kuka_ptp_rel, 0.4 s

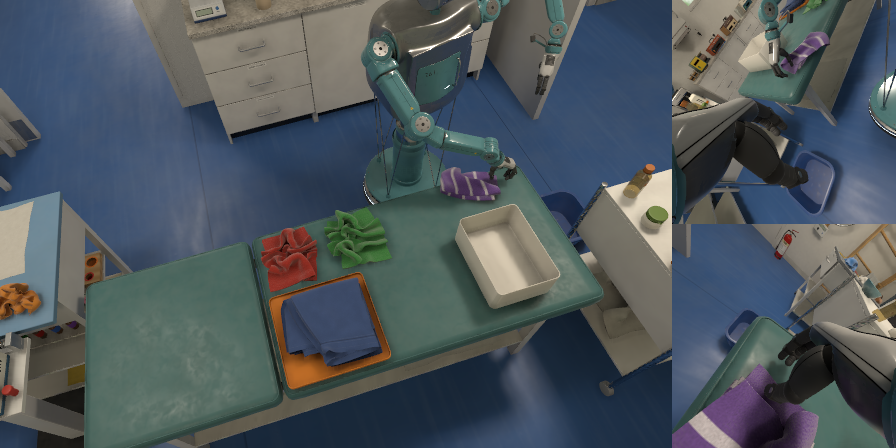R joints 64 0 -85 54 68 -42 -18, 503 90 730, -2 -6 -100, 36 93 -6, 44, tips 15 17 124, 21 76 125, 4 76 126. L joints 43 114 -79 121 138 -23 -77, 275 448 873, -4 4 -100, -73 68 5, 70, tips 15 -5 124, 21 -89 125, 4 -89 125. Torso joints 290. Base. Camera 1273 -982 2253, -50 21 -84, 48 88 -7

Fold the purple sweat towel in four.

R: PTP_REL {A1 0.17, A2 -0.25, A3 -0.60, A4 -1.03, A5 -0.06, A6 -1.96, A7 0.04}
L: GRIP(70.0)
